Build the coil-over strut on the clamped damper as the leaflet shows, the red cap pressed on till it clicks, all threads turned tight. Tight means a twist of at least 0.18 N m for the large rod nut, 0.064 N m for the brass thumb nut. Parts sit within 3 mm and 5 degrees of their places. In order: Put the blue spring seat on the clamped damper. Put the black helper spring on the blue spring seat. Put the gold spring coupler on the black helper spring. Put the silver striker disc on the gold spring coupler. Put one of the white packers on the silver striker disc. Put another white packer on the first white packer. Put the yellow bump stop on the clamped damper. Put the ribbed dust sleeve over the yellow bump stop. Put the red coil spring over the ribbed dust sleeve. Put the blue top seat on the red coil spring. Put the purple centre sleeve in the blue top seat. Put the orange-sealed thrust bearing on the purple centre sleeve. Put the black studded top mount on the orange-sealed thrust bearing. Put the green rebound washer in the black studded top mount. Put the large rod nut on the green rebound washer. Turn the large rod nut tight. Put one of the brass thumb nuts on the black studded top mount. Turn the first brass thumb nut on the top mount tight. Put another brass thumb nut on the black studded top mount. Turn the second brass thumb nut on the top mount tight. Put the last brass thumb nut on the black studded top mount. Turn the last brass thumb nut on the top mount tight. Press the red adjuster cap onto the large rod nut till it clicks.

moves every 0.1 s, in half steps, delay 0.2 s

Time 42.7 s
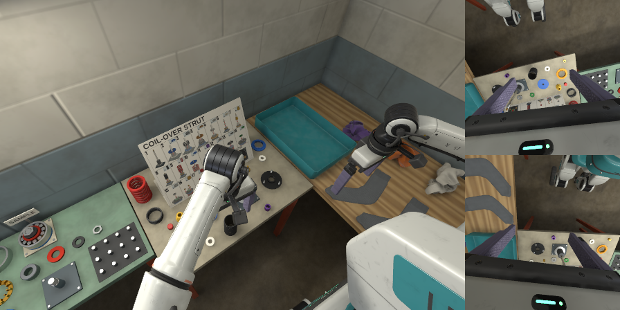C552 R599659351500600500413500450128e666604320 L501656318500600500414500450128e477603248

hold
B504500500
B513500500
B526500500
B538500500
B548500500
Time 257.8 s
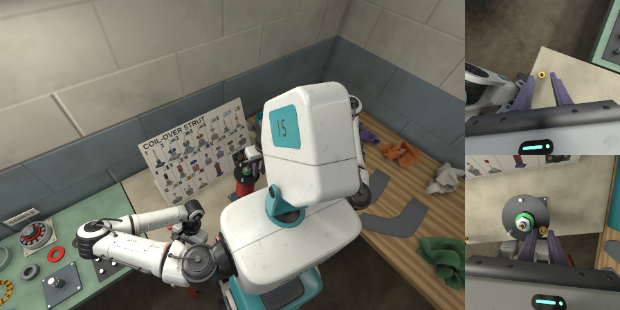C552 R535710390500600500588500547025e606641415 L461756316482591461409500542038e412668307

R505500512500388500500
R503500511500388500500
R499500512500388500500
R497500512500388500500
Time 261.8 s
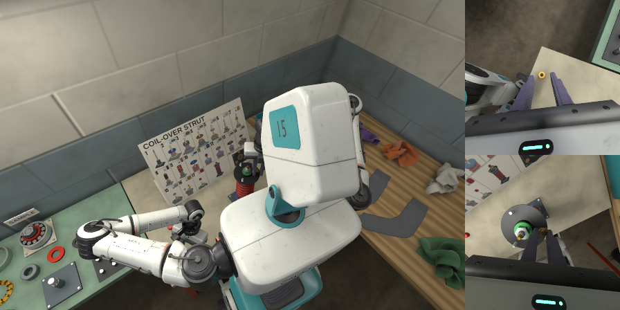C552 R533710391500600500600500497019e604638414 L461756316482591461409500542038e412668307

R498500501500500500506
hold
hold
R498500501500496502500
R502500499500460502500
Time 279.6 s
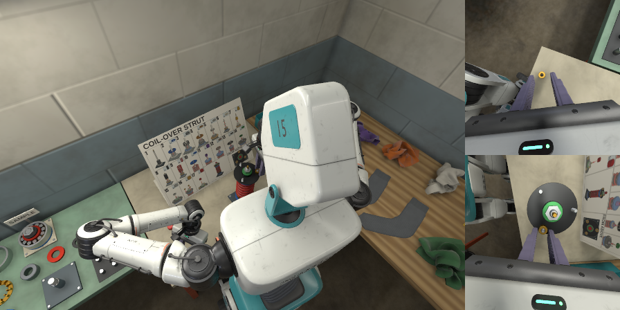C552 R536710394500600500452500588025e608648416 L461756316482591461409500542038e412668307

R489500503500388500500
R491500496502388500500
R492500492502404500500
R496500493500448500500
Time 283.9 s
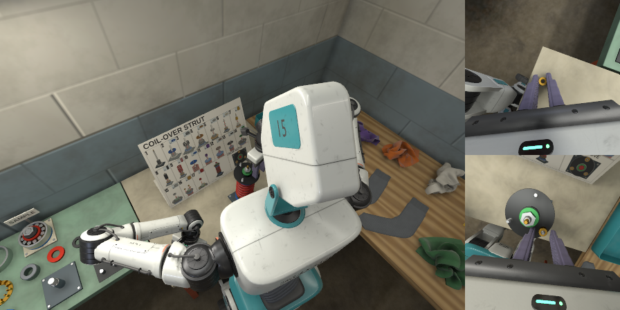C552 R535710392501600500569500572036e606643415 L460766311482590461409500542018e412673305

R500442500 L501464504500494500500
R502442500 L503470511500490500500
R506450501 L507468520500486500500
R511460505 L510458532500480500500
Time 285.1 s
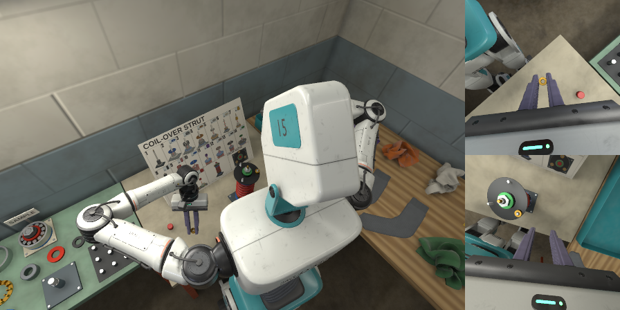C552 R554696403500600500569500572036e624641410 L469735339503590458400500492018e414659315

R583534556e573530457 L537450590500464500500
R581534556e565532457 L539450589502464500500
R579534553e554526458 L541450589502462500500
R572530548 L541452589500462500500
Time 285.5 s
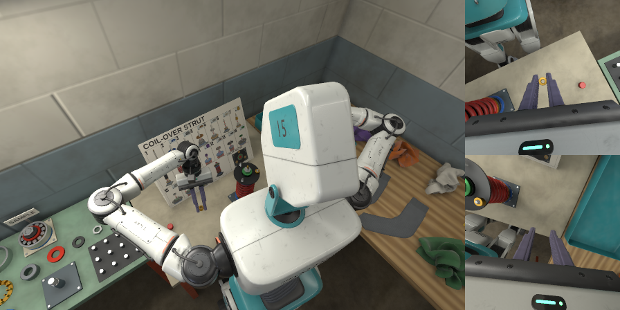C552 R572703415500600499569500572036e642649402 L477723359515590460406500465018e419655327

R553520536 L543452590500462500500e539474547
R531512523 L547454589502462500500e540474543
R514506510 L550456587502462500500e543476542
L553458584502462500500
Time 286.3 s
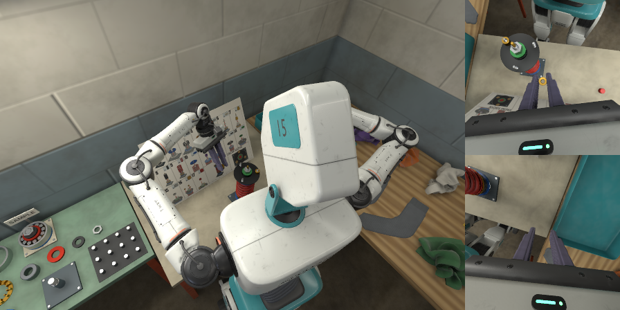C552 R586710424500600500569500572036e653655393 L499703396534591474441499420018e438645347

L529490518500486500500
L535492515500486498500
L539494510500486498500
L534496505500490500500
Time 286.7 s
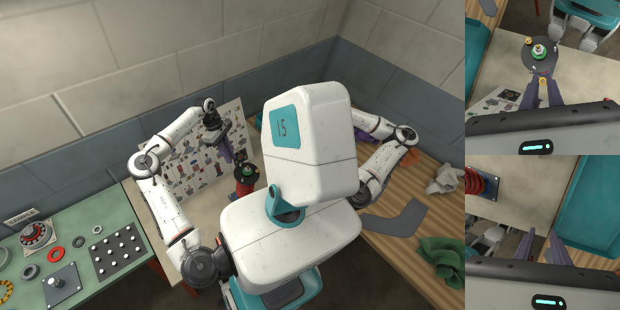C552 R586709424500600500569500572036e653654393 L507700402537591479452500412018e443644351

L518498503500494500500
hold
hold
hold
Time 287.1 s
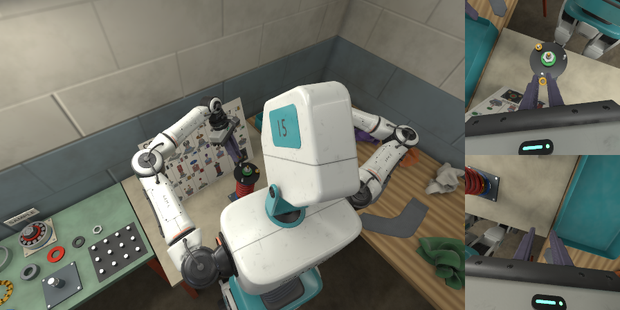C552 R586709424500600500569500572036e653654393 L512700403538591482458500409018e445643352

L514500493
L528502489
L526510488
L516520494e505500503
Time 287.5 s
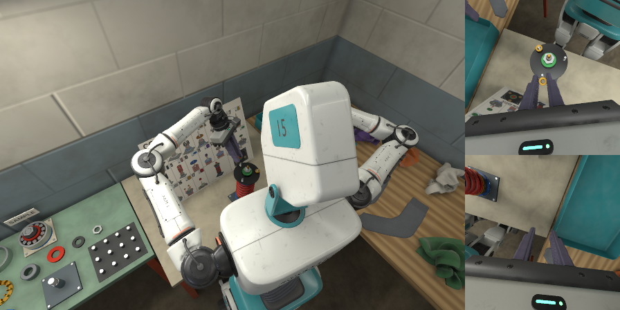C552 R586709424500600500569500572036e653654393 L514700402539590482458500409018e445643352

L507528498
L502526499
L500524498
L500522500
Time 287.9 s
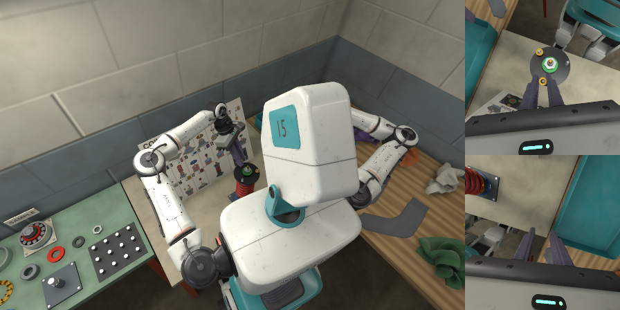C552 R586709424500600500569500572036e653655393 L517704401539590482458500409018e446643353

hold
L500504500
hold
hold
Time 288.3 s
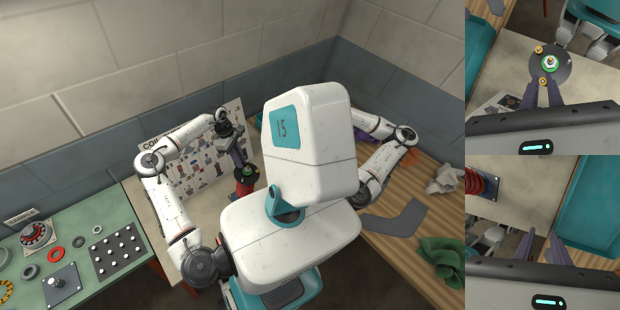C552 R586709424500600500569500572036e653655393 L517708401539590482458500409018e446646353

L500500500500500500510
L500500500500500500506
hold
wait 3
L500494500
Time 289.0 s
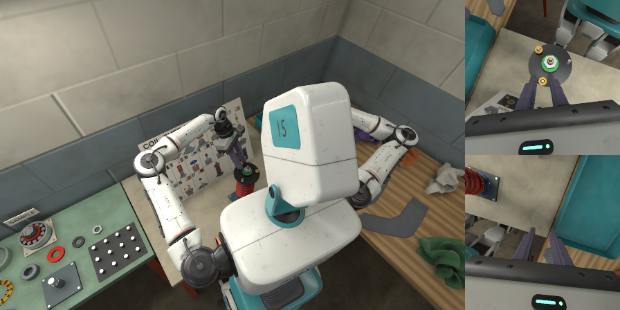C552 R586709424500600500569500572036e653655393 L517708401539590482458500409025e446646353

L500484500501498502500
L500482500502488507500
L500490502503476511500
L497500503504462517500
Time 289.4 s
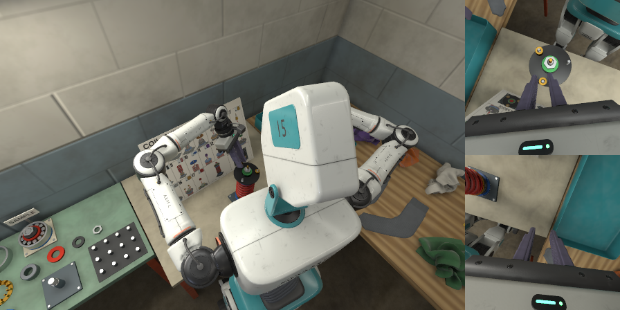C552 R586709424500600500569500572036e653655393 L517706401538591483459500409024e446645353

L493502504506450524500
L491502502505444528500
L487502501501442527500
L488504499497442528500e542446498
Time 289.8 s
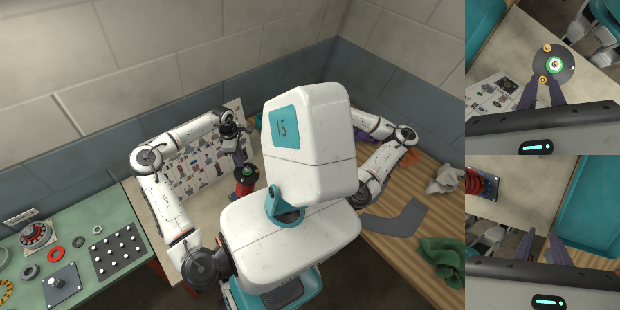C552 R586709424500600500569500572036e653655393 L516705401527596497490500401024e445637350

L492504498493440527500e556450506
L497502497492440523500
L499500496494440517500
L499502496496446509500
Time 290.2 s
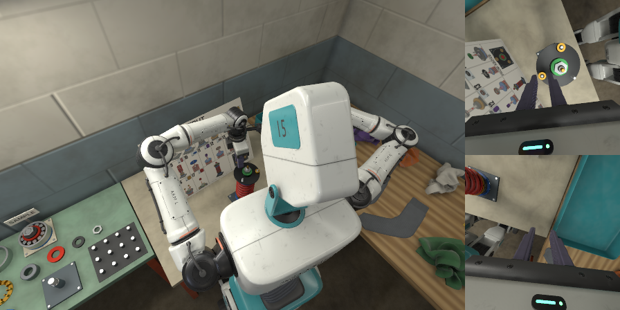C552 R586709424500600500569500572036e653655393 L514706401506600501534499406024e454625350

L501502496497458503500
L500508498500472500500
L502516500
L500516500500498500500
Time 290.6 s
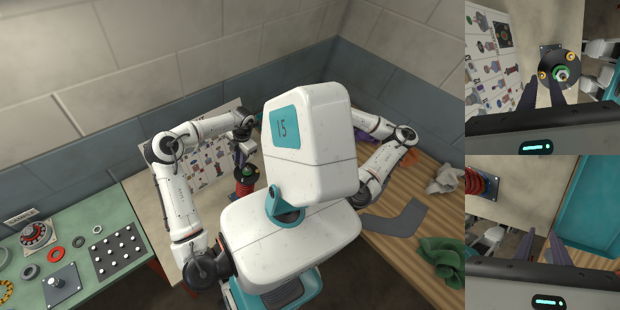C552 R586709424500600500569500572036e653655393 L514707400500600499565500424024e461621351

L500510500
L500502500500500500500
hold
hold
L500504500500500500485
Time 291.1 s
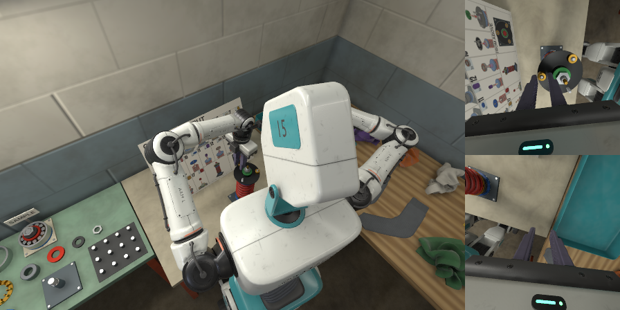C552 R586709424500600500569500572036e653655393 L514709400500600500568500426024e461622351

hold
hold
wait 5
L500504500500526500500
L500506502500568500500
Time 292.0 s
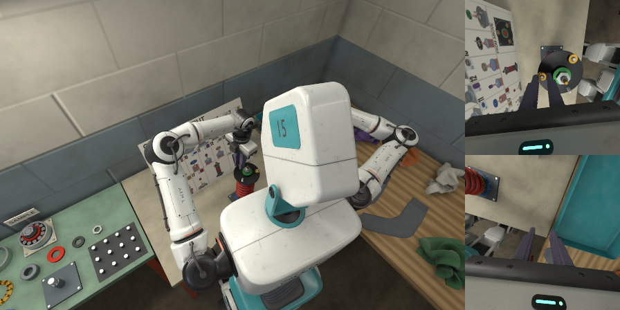C552 R586709424500600500569500572036e653655393 L514709400500600500568500426019e461622351

L499506504500598500500e489524510
L499506506500610500500
L500506506500612500500
L503504505500612500500
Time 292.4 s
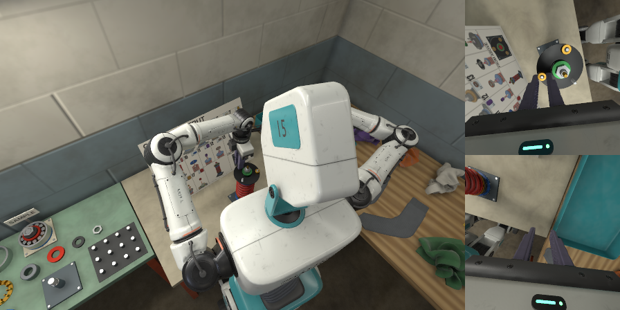C552 R586709424500600500569500572036e653655393 L514709401500600500531500405019e459625352

L503504505500612500500e496524509
L505504503498610500500
L505504503500610500500
L506504501500612500500
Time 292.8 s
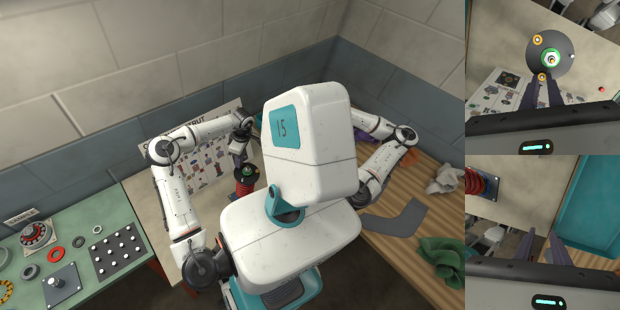C552 R586709424500600500569500572036e653655393 L514709402500600500451500413019e457631354

L508504502500612500500e500520508
L508506500498612500500e500518506
L507506498500612500500
L507504498500610500500
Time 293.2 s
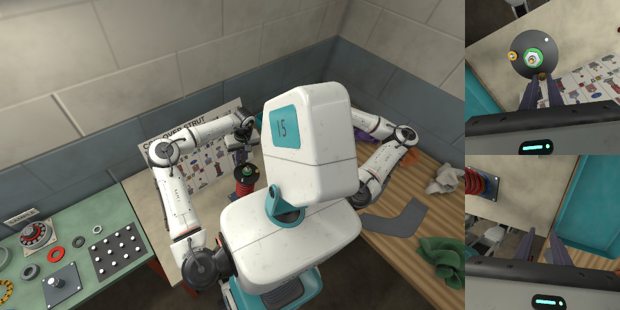C552 R586709424500600500569500572036e653655393 L515709403500600501403500476019e457636356

L505504497498586500500
L503504497500544500500
hold
hold
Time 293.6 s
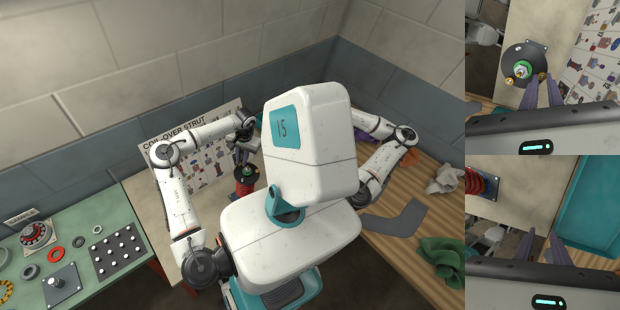C552 R586709424500600500569500572036e653655393 L516709403500600500413500549019e457639357

L500500500500500500500
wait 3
L500500500500500500510
L500500500500500500506
hold
hold
L500500500500498500500
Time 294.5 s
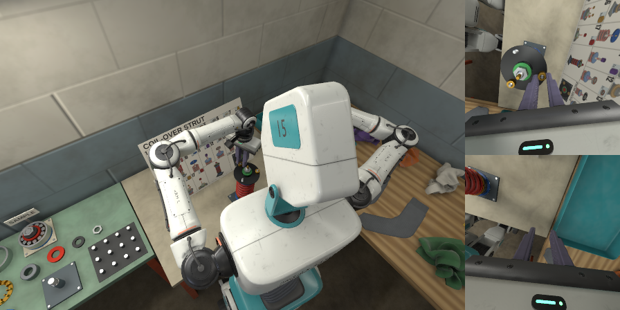C552 R586709424500600500569500572036e653655393 L517709403500600501416500553019e457639357

L499502504500464500500
L498504510498420500500
L494504507498396500500
L489502501500392500500
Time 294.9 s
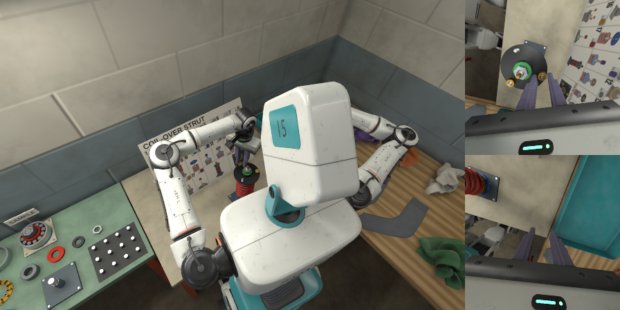C552 R586709424500600500569500572036e653655393 L516709403500600501410500544025e457639357

L488500499500392500500e498476491
L490500498500390500500
L491500494500390500500
L492500492500392500500
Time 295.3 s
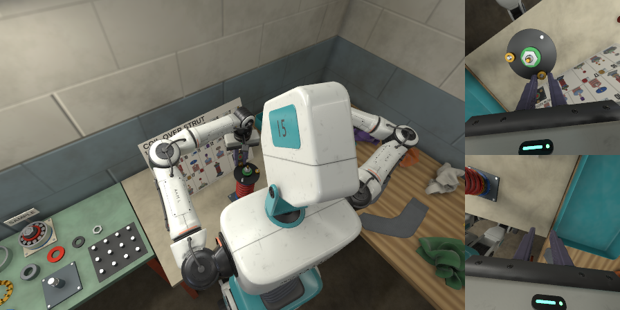C552 R586709424500600500569500572036e653655393 L515710404500600500406500467025e457636356

L494500490500392500500
L496498491500390500500e503472488
L499500489498390500500e507470489
L501500488500392500500
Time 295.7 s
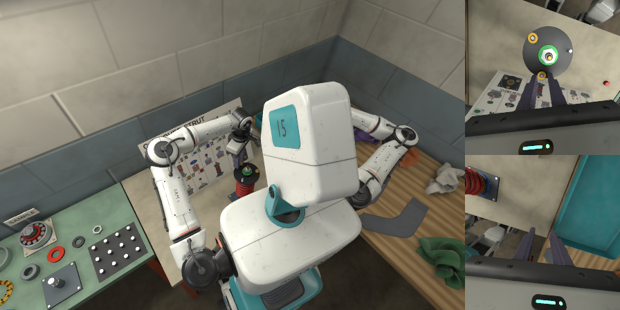C552 R586709424500600500569500572036e653655393 L513710403500600500460500408025e456632354

L506500491500392500500
L511500497500394500500
L511500499500428500500
L506500500500472500500
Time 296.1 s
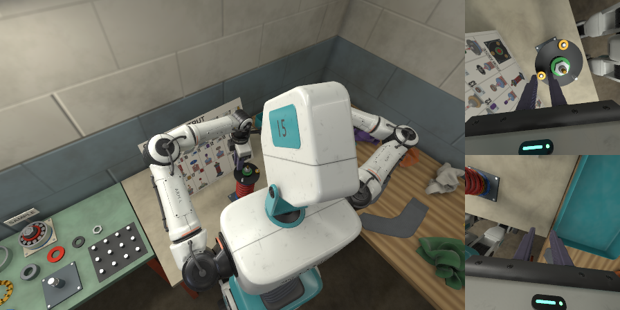C552 R586709424500600500569500572036e653655393 L513710400500600500540500409025e458625352

hold
hold
L504500499500500498485
hold
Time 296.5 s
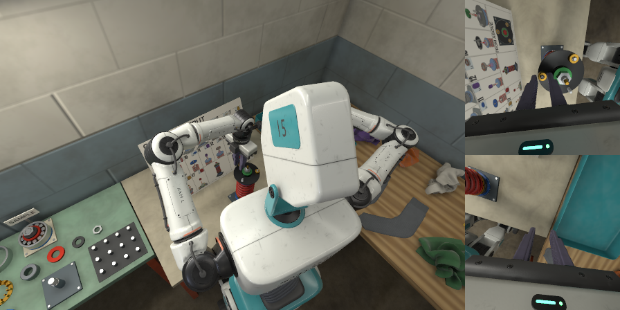C552 R586709424500600500569500572036e653655393 L514710400500600500568500426024e460624352

hold
hold
L502500500500518500500
L500500502500560500500e495512505
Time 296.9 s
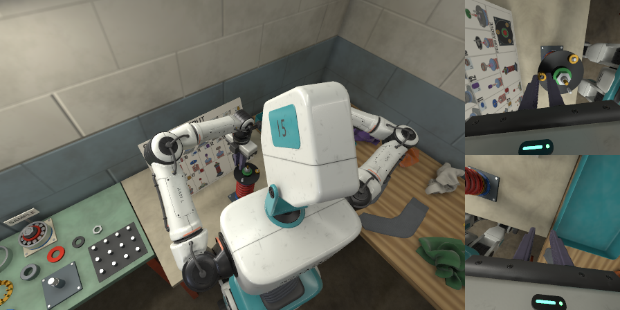C552 R586709424500600500569500572036e653655393 L514710400500600500568500427019e460623352

L499500504500596500500
L500500506500610500500
L502500507498612500500
L503500505498612500500e494524509
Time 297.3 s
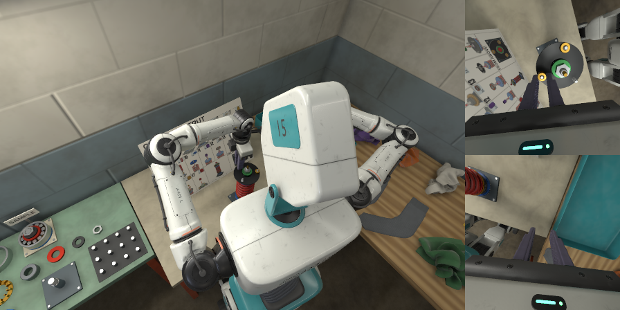C552 R586709424500600500569500572036e653655393 L514710401500600500525500403019e459626353

L505500505500612500500
L505500503500612500500
L507500504499610498500
L508500502498610500500
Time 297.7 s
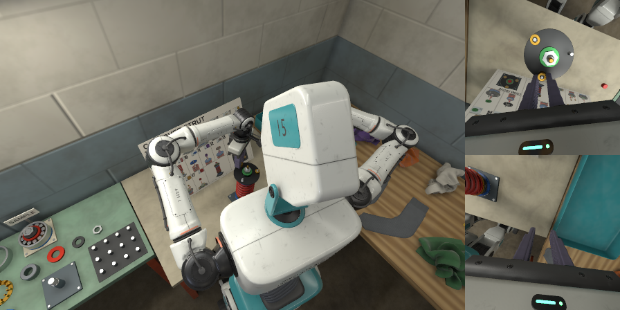C552 R586709424500600500569500572036e653654393 L514710402499600500446500416019e457631355

L508500500500612500500e500518506
L508500500498612500500e501514504
L507500498498612500500
L507500496500612500500
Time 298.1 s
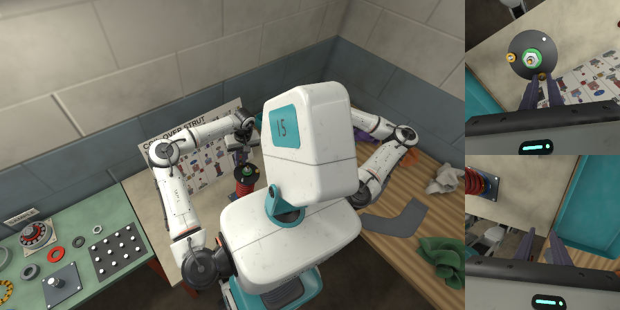C552 R586710424500600500569500572036e653655393 L515710403499600501402500482019e457636356

L505500495500594500500
L503500497498552500500
hold
hold
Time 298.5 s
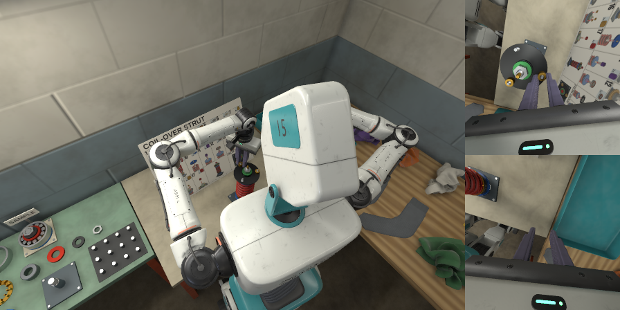C552 R586709424500600500569500572036e653655393 L517710403500600501414499551019e457640358

L500500498500500500510
L500500498500500500506
hold
hold
L500500498500498500500
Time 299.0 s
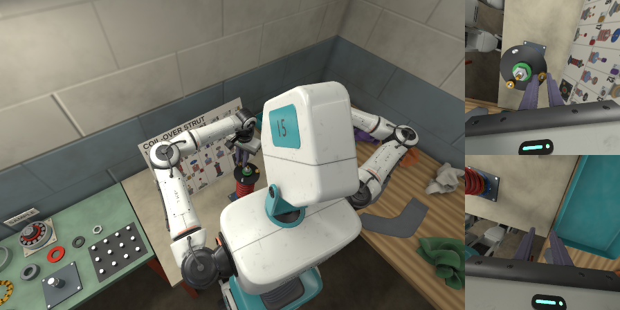C552 R586709424500600500569500572036e653655393 L517710403500600501416499553020e457640358

L499500504500464500500
L496500509500420500500
L494500509500396500500e507482498
L491500504500392500500e501480494
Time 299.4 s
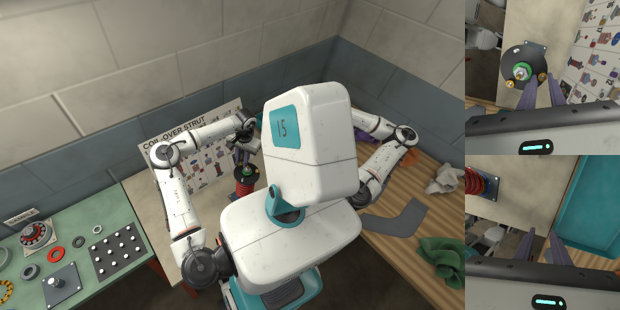C552 R586709424500600500569500572036e653655393 L517710403500600501410499544025e457640358

L490498499500392500500e496480491
L488500497500390500500e494480490
L489500493500390500500e494480490
L492500492500392500500e497478489
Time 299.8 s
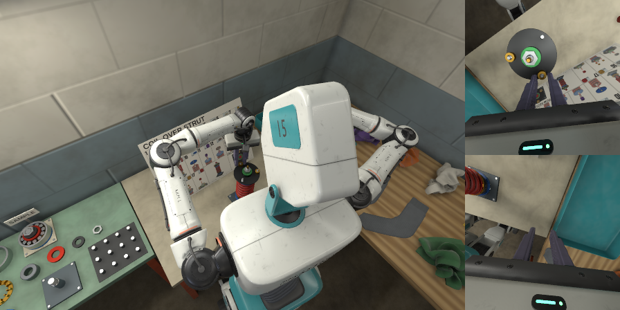C552 R586709424500600500569500572036e653655393 L515710404499600500406499467025e457636357

L494500490500392500500e499478489
L496498491500390498500e499476489
L499500489500390500500e501474488
L501500488500392500500e507474489
